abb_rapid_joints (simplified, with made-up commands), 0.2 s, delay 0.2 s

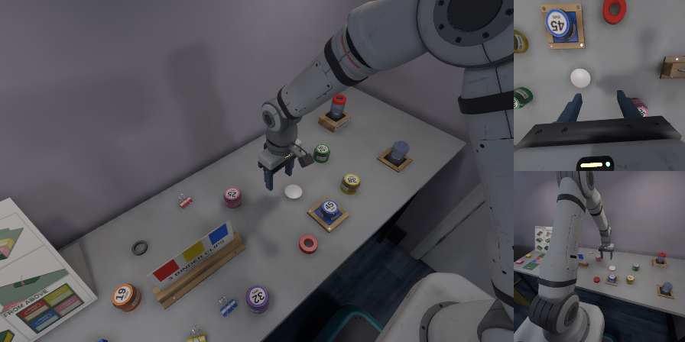R joints 5 33 109 -1 39 -5, 566 -46 107, 0 -1 -100, 0 100 -1, 65. Torso joints 530. Camera 256 294 666, 50 -42 -75, -67 -74 -3
MoveAbsJ [5.0,32.8,108.6,-0.5,38.7,-4.6], v10, fine, tool0;
g_MoveTo 65.3;
Set_torso [530.4];

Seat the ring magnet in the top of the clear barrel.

MoveAbsJ [-5.8,37.0,100.9,0.0,42.1,5.8], v300, fine, tool0;
